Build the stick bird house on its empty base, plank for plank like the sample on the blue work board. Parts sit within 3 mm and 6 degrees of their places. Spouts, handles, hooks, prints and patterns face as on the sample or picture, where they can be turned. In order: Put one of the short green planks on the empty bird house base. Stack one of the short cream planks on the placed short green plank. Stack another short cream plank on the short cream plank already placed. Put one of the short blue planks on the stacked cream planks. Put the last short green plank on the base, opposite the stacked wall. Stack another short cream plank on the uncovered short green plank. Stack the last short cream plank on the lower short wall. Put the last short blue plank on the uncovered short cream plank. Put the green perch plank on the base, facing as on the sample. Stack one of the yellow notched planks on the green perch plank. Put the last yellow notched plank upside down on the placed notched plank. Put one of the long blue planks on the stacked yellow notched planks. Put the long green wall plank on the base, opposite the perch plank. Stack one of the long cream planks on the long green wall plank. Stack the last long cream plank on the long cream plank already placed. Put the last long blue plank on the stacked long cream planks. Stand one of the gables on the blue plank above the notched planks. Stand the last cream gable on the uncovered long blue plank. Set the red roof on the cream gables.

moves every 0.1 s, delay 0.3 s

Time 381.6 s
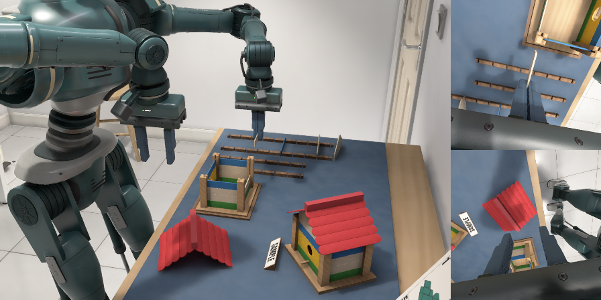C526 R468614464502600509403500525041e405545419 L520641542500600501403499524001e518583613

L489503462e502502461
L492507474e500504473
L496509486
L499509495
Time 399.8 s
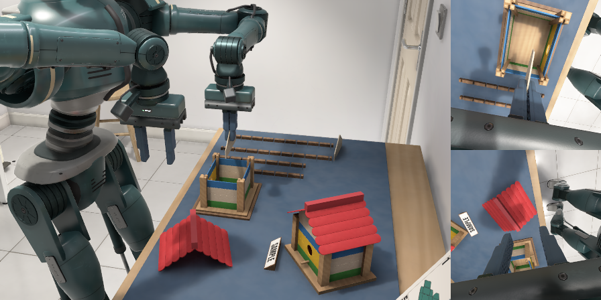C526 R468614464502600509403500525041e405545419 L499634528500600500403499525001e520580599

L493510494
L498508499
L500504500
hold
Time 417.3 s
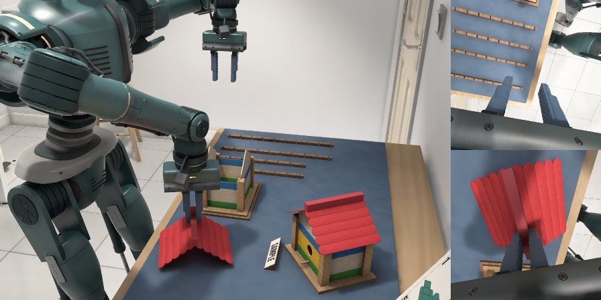C526 R482653473500600501400500492011e437560426 L500614584497600491403499525040e485572660

R500461501500483500500
R500460502499482500500e491481501
R500464504499482500500e494482503
R502468508500482501500e498486504
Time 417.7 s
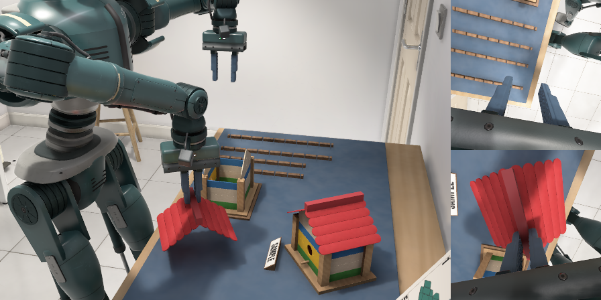C526 R482639474501600501404501474011e433554425 L500614584497600491403499525040e485572660

R503473513500482501500e504488507
R505477518500482500500e509489510
R506483524500482500500
R507489528500482500500
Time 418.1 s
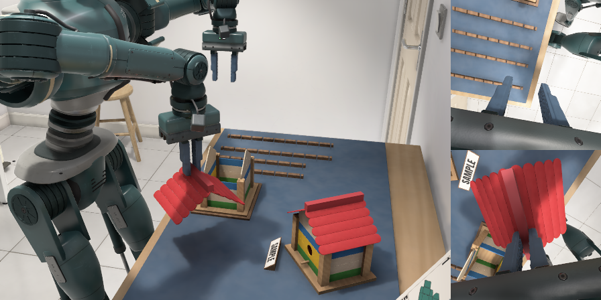C526 R483624477500600500414500449011e432548427 L500614584497600491403499525040e485573660

R508494533500482500500
R509497537500482500500
R509499539500482500500
R510500540500482500500e527498528
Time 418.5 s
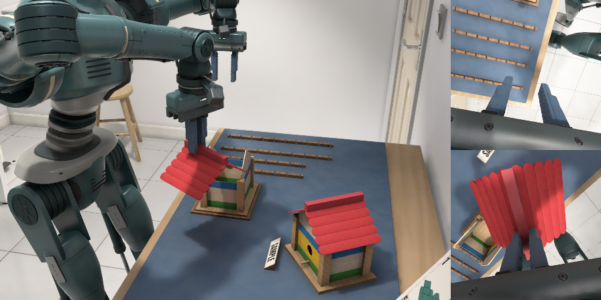C526 R486619489500600500431500428011e440545433 L500614584497600491403499525040e485573660

R510500539500482500500e525498529
R510500539500482500500e524501530
R509502537501483500500e521504528
R508506534501484500500
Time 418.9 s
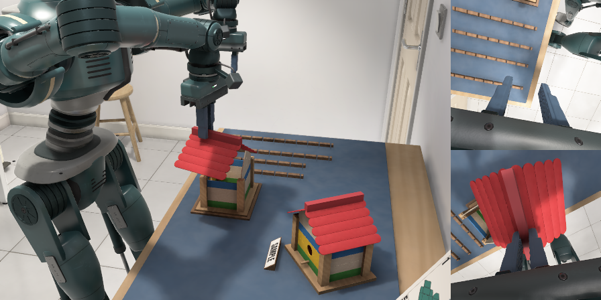C526 R491619505500600500453499412011e452544445 L500614584497600491403499525040e485572660

R506512525500488499500
R504520514500494499500
R502522505
R500518501
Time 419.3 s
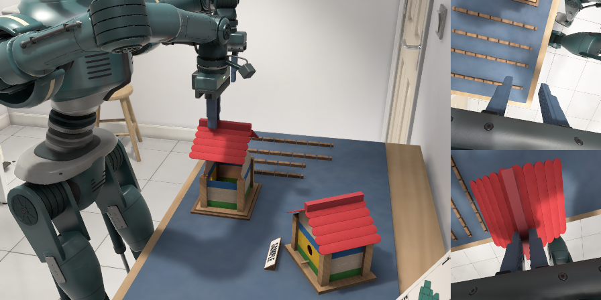C526 R495621520500600500474500403011e460547456 L500614584497600491403499525040e485573660

R500511500
hold
hold
hold
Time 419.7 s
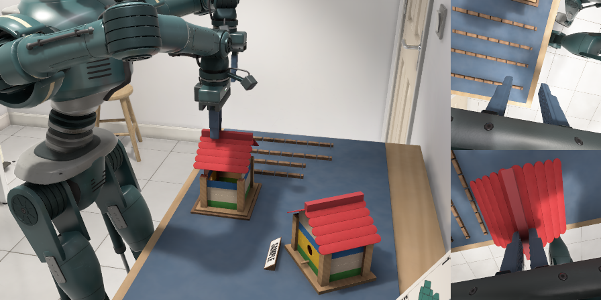C526 R495629521500600500475500403011e462551457 L500614584497600491403499525040e485573660

R500503499
R501506498
R501508498
R501508499501500501500
R501507500
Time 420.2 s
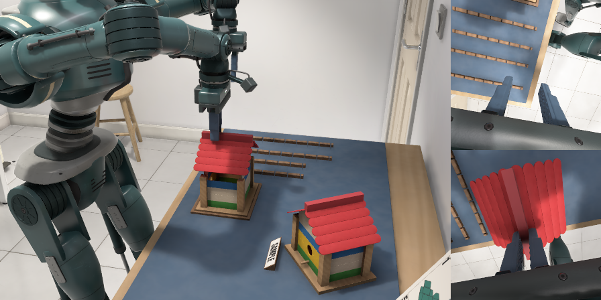C526 R495630521500600500475500403011e463552457 L500614584497600491403499525040e485573660

R501506500500500500500
R500505500
R500504500
hold
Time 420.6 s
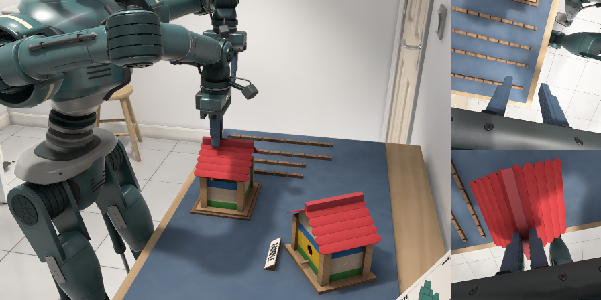C526 R495633520499600501475501403011e463554457 L500614584497600491403499525040e485573660

hold
R499500500500500500521
hold
R500500500
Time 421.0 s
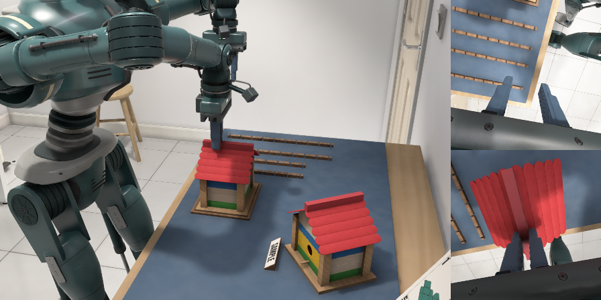C526 R495635520500600501475500403011e463554457 L500614584497600491403499525040e485573660

hold
hold
hold
R500499500
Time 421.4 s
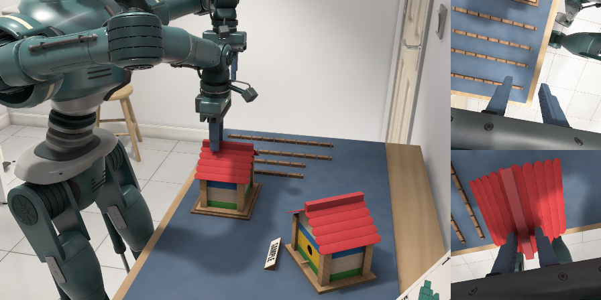C526 R495635520500600501475501403032e463554457 L500614584497600491403499525040e485573660

R500494500
R500486500500500500538
R500479500
R499474499
R497467494
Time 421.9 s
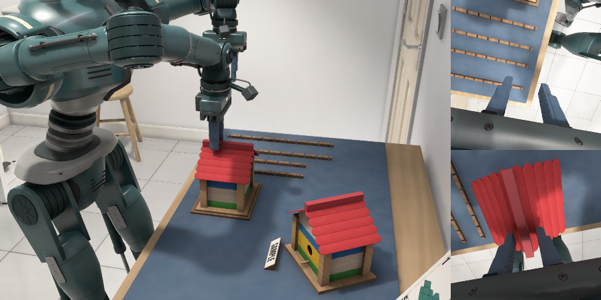C526 R495632520500600501475500403036e463553457 L500614584497600491403499525040e485573660

R494463488e486479489
R488469475e479481478
R483480464e473489468
R480489456e469496462
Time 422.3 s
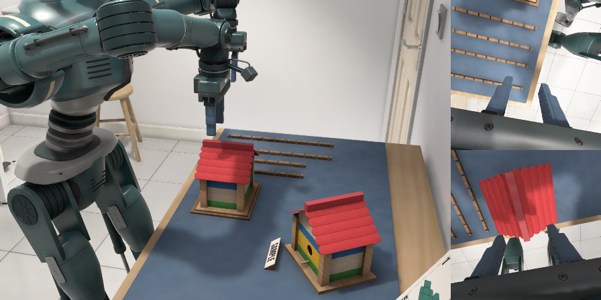C526 R494618518500600501475501403070e459546453 L500614584497600491403499525040e485573660

R479495455e467500463
R479497455e464502464
R479498455e462505467
R481498457e462506471
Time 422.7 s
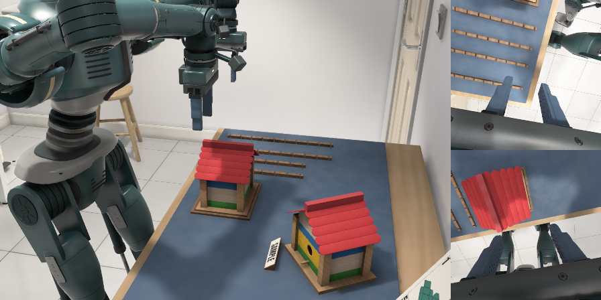C526 R486612501500600501475501403070e445543439 L500614584497600491403499525040e485572660

R482498461e464507475
R486498471e472506482
R491499481e482504490
R496500491
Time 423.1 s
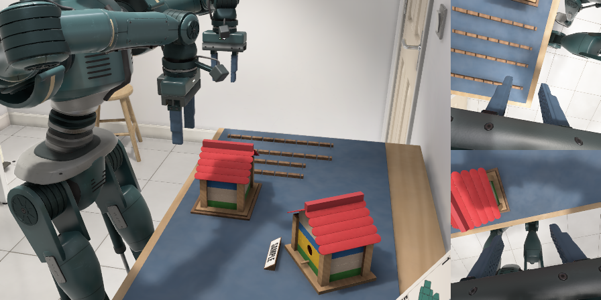C526 R477611483500600501475501403070e429546426 L500614584497600491403499525040e485573660

hold
hold
hold
hold
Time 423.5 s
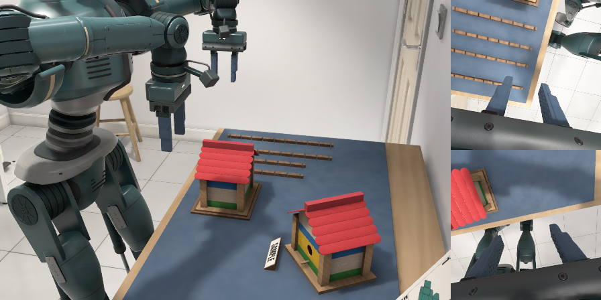C526 R474611478500600501475501403070e423547423 L500614584497600491403499525040e485573660

hold
hold
hold
hold
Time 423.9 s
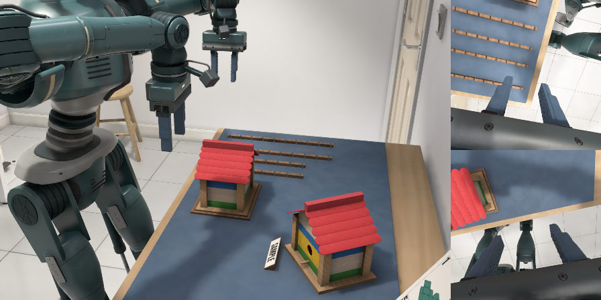C526 R474611478500600501475500403070e424547423 L500614584497600491403499525040e485573660

hold
hold
hold
hold
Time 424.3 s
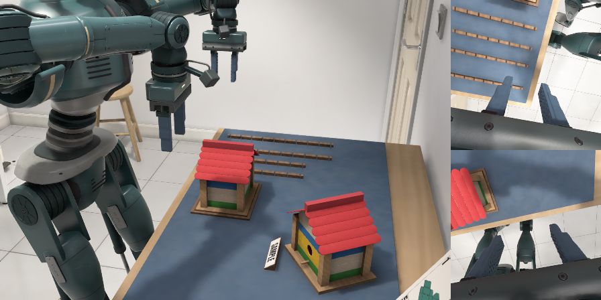C526 R474611478500600500475500403070e424547423 L500614584497600491403499525040e485573660

done
